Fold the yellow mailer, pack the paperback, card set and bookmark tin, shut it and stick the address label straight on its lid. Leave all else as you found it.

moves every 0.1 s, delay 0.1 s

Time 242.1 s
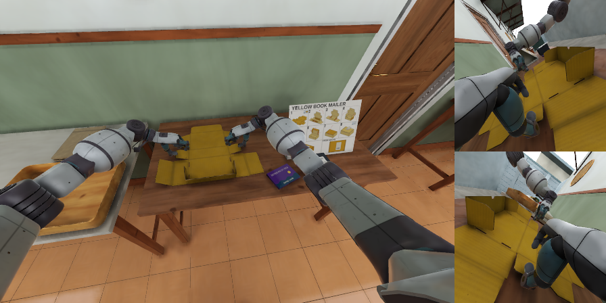C546 R513659412472596495406471483025t524526633i525590635m509554593e587610319 L435660397531595505407531483025t524474633i525410636m509446593e375589287 E491547

R519505503501500493500 L476506495498500509500
R511503502501500496500 L485504497498500506500
R504502500
hold
hold
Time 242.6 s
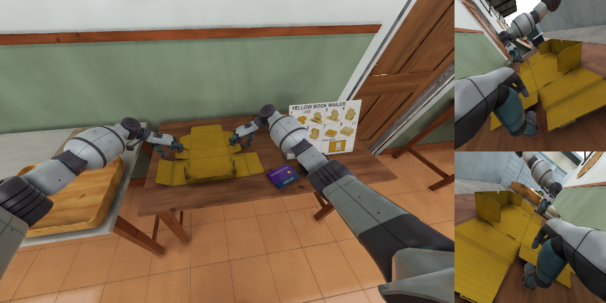C546 R518661413478597496404477483025t524526633i525590635m509554593e589608319 L428661396522597503404523482025t524474633i525410636m509446593e373587287 E491547

R500500500
R498503499 L505503502
R494510497500501500500 L514509506500501500500
R491513496 L518511507500502500500
R491508498500501500500 L514507506
R493500500 L508501503
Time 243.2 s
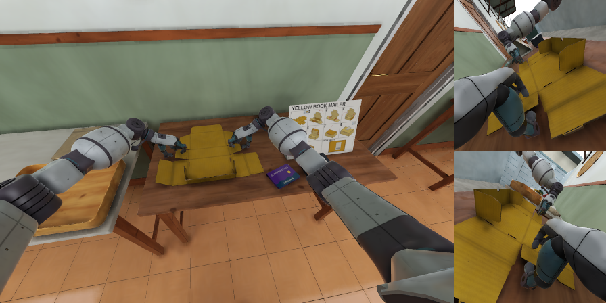C546 R516664412478597496404477484025t524526633i525590635m509554593e588610318 L433665398522597503404523484025t524474633i525410636m509446593e378589291 E491547

R494499499 L506499501
R494497498 L506498500
R493494498 L507495501
R493489500 L507491501
R492488499 L507488501
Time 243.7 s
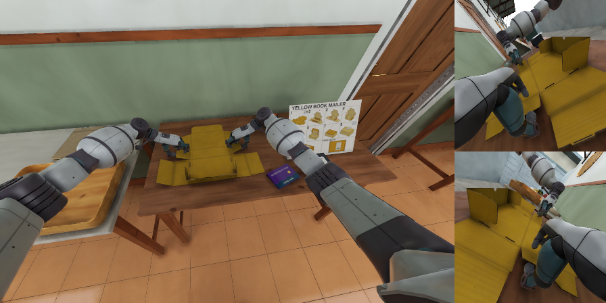C546 R512662411478597496404477484026t524526633i525590635m509554593e588610318 L436663399522597503404522484026t524474633i525410636m509446593e378588291 E491547

R491487499 L509487501
R489488498 L510488502e498493502
R487488498500500501500 L513489502500500499500e499495503
R485490497499500503500e498499501 L515490503501500497500e501499502
R482491497499500505500 L518491503501500495500e504504501
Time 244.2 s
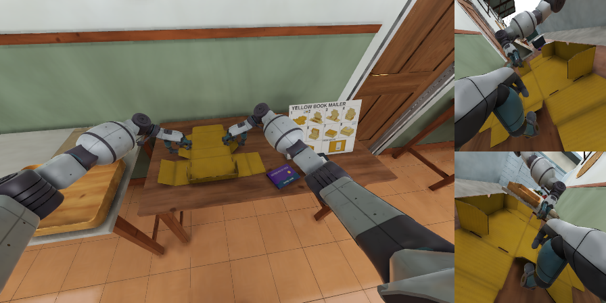C546 R507656410477597496404477484026t524526633i525590635m509554593e587610319 L441657399523597503404523484026t524474633i525410636m509446593e378586292 E491547

R480492498499500506500 L520492503501500493500e506506501
R479496497499500507500 L522496503501500492500e508509502
R477498496499500508500 L522499504502500492500
R478503496499500508500 L523504504502500492500
R479508497498500509500t500501500 L521509504501500491500
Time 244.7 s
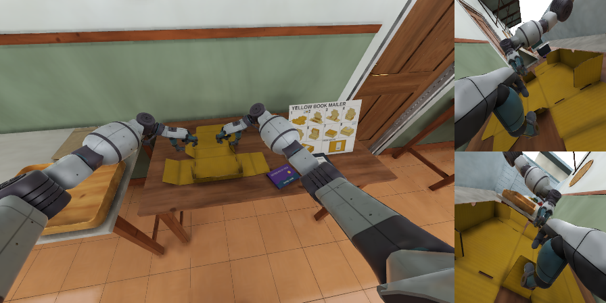C546 R496653409466594494407466484026t524526633i525590635m509554593e582613318 L452654401534594506407535485026t524474633i525410636m509446593e382590293 E491547

R483510498498500510500 L518511503501500490500t501500501
R487513498498500510500 L514513502502500490500
R489512498499501510500 L511512502502499490500
R491509498499501510500 L509510501502499490500
R492508498499500508500 L508507501502500492500
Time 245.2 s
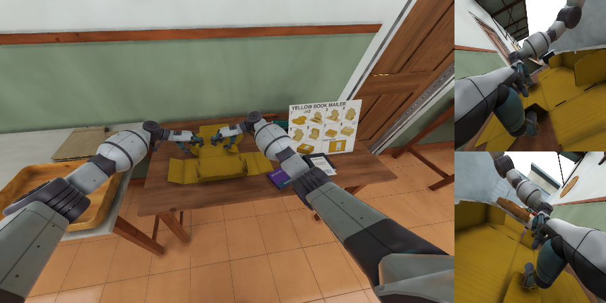C546 R488658407451587492414450486025t524527633i525590635m509554593e575617316 L460659402550587508415550485026t525474634i525410636m509446593e390600293 E491547

R494507499499500507500 L507507501501500493500t499500500
R495506500499500505500t500499500 L505505502
R496508499 L504507500500500498500
R495509499 L503504501
Lt500499500
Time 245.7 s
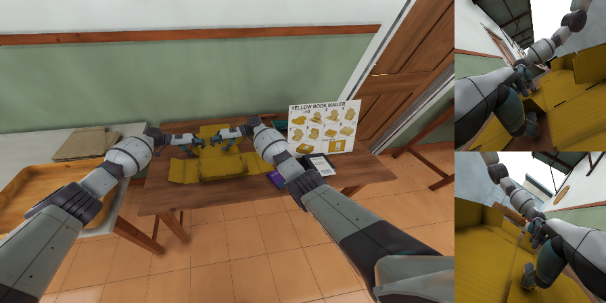C546 R486659408444583491418444487025t524526633i525590635m509554593e572618317 L463661403557582509419558486026t524474634i525410636m509446593e393604294 E491547

hold
Lt500499499
hold
R498508499
R502505499
R507502500
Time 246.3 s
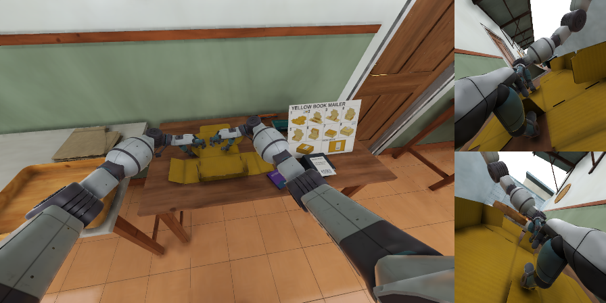C546 R486659408446583491418445487025t524526633i525590635m509554593e572618316 L463662403557582509419557486026t524474633i525410636m509446593e393604294 E491547

R514500501
R519500502t500498501 L500499501500500501500
R522501503t500498501 L499497501499500505500e494490503
R521502503 L498494500499501510500
R518505503t500498500 L495490499498501514500
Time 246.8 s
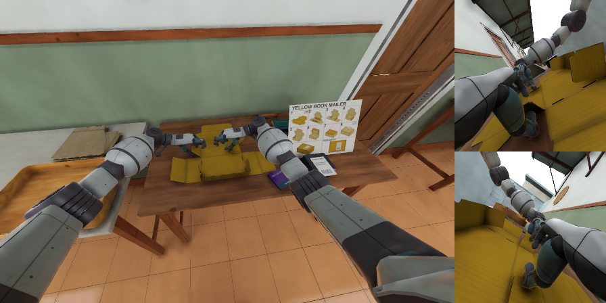C546 R493659408444582491419443487025t524527634i525590635m509554593e576617316 L463661403553584509417554486026t524474633i525410636m509446593e391600294 E491547

R513509501500500500500 L496488499497500515500
R508510501 L497489500497500515500
R505512500 L500492500498500513500
R503512500t500494501 L502497501499500508500
Rt500492501 L501500501499500503500
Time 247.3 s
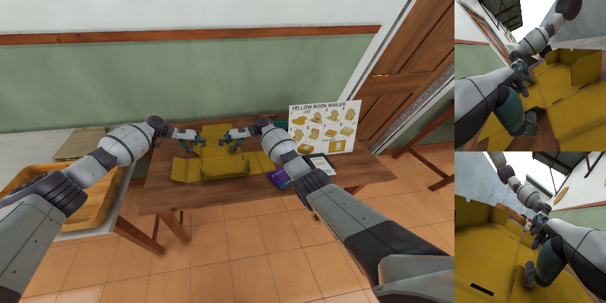C546 R498661410444582491419443486020t524532632i525590635m509554593e577617317 L461657403532595505407532485026t524474633i525410636m509446593e386591297 E491547

Rt501489502
Rt501488502 L499501502
Rt501486502 Lt500500501
Rt500486502
Rt500485502
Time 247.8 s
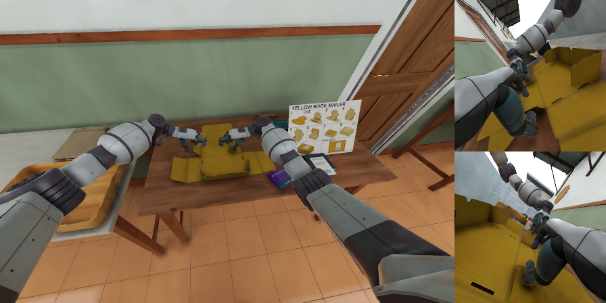C546 R498661410445583491418445486020t524531632i525590635m509554593e577617317 L461657403531595505406531485026t524474633i525410636m509446593e387591297 E491547

Rt500485501 L502500502
Rt500485501 L508498503500500499500e501497503
Rt501486500 L515495504500501498500
Rt501486500 L520494505500501497500t500500499
Rt500487500 L523494505500500496500
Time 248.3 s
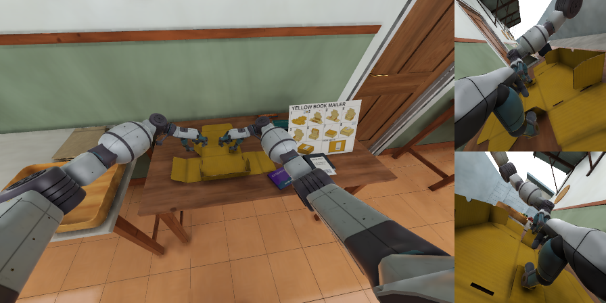C546 R498661410445583491418445486025t524527632i525590635m509554593e577616317 L465655404533594505407533486026t524474634i525410636m509446593e388590299 E491547

Rt500487501 L525497505501500494500
Rt500488499 L526500505501500493500
Rt500489500 L524506504501502492500
Rt502490499 L522509504502504491500e521514505
Rt502490500 L517515502501504490500e523515505
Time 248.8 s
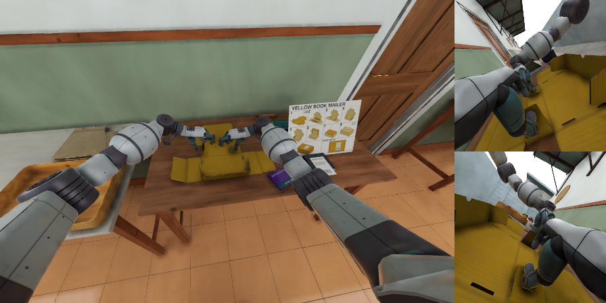C546 R498661409445583491418445486026t524525633i525590635m509554593e577617317 L477654405543590505411544488026t524474633i525410636m509446593e396596301 E491547

Rt502490499 L513516502501504490500
Rt502489501 L509516501501505491500
Rt502490500i500502500 L507515500501505493500i500499500
Rt502489501 L506514500500503496500
Rt502490500 L506512501t501500501i500498500
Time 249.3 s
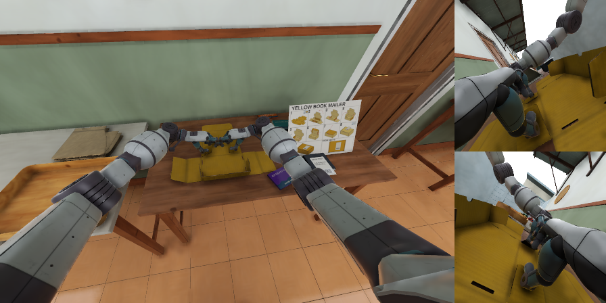C546 R499661410445583491418445486025t525526632i525588635m509554593e577616317 L482660405557582503418557496025t524474633i525411635m509446593e407602303 E491547

Ri499504500
hold
Ri499505500 L503506502i499497500
L504506502499500500500t501500500
Ri499505501
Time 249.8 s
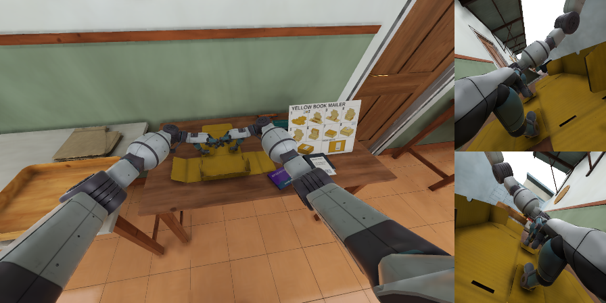C546 R499661410445583491418444486025t525525632i525588634m509554593e577616317 L483662405557582503418557496025t524474634i525411634m509446593e408602303 E491547

Ri499505501 Li499497501
R503505500t500498501i500502501 L501503504499497500500t501499500i499498501
R510497503499501502500t499499502i500499500 L498497508499491501500
R515492505500501500500t500504501i501494499m500500497 L494493509499489503500t500498500i500502501
R518491505501501496500t500510498i502488496m500499496 L491490505499493505500t499497499i500503499
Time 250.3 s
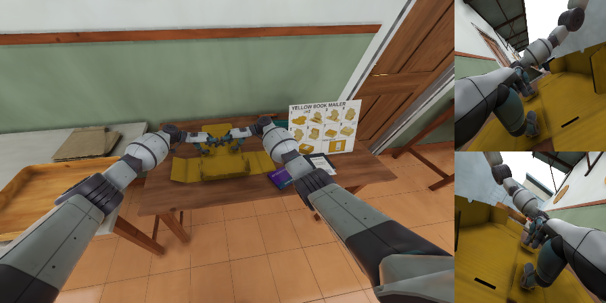C546 R502659410445583491418445487025t524526634i525588634m509554592e579616316 L481660406555583507418556489025t525473633i525409635m509446593e403603299 E491547

R517489502502500491500t501514496i502487496e519490502 L487487500499498509500t499492498i501508498m500500497e479481499
R517486501502500486500t501518494i502484494m500500496 L485484497498500513500t501485496i503514495m500501496e475472503
R518485504501499481500t501512496i502490497m500500496 L482485499495500518500t501485496i502514495e480464509
R517494508497498476500t500509498i501492499m500500496 L482494501490501523500t502483494i503515494m500500496e496461519
R516503510495498472500t499491504i498512507m500500503 L482503505487502526500t501488496i501510497m500500496e513460528
